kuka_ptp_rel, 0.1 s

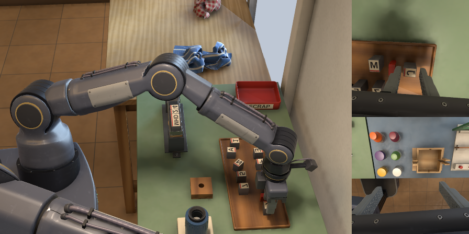R joints 29 1 2 86 -18 83 -27, 347 -460 1127, 0 0 -100, 0 -100 0, 110. L joints -17 76 1 46 -22 65 21, 627 7 826, 0 0 -100, -12 -99 0, 35. Torso joints 521. Base. Camera 271 -749 1912, 10 71 -69, 99 -14 0

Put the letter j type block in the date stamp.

L: PTP_REL {A1 0.06, A2 0.28, A3 -0.03, A4 -0.14, A5 -0.01, A6 -0.09, A7 -0.02}
